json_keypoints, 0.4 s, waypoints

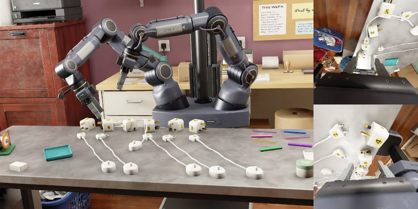R 457 -363 80, -15 48 -87, -95 -30 0, 74. L 429 -272 189, 13 -40 -91, 95 31 0, 56. Camera 1940 282 526, -93 -25 -26, -24 97 -7
{"right": {"points": [475.2, -420.3, 184.0, 502.1, -349.1, 80.0, 412.3, -377.1, 80.2]}, "left": {"points": [414.2, -223.5, 297.9, 465.4, -260.4, 189.1, 393.4, -283.7, 189.3]}}

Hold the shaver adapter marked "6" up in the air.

{"right": {"points": [473.4, -415.0, 176.5, 500.3, -343.8, 72.5, 410.5, -371.8, 72.6]}, "left": {"points": [414.2, -223.4, 297.8, 465.5, -260.3, 188.9, 393.4, -283.6, 189.2]}}
